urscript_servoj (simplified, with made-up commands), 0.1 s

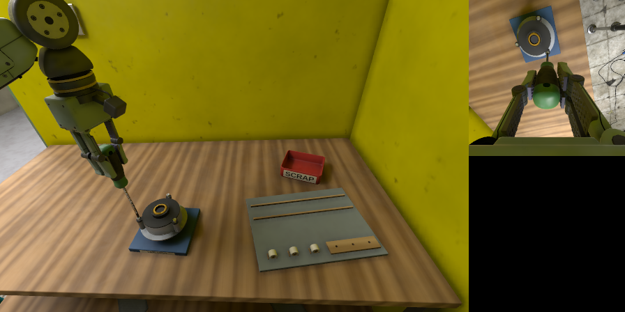R joints -82 112 63 98 63 111 66, 612 201 252, 0 0 -100, -100 5 0, 31. Torso joints 607. Base. Camera 359 -165 511, 75 30 -58, 33 -94 -6
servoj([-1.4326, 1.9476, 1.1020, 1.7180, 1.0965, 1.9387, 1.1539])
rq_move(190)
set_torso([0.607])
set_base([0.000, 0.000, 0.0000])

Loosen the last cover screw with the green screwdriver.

servoj([-1.4229, 1.9443, 1.0989, 1.7135, 1.0996, 1.9456, 1.6499])
rq_move(209)
set_base([0.000, 0.000, 0.0001])
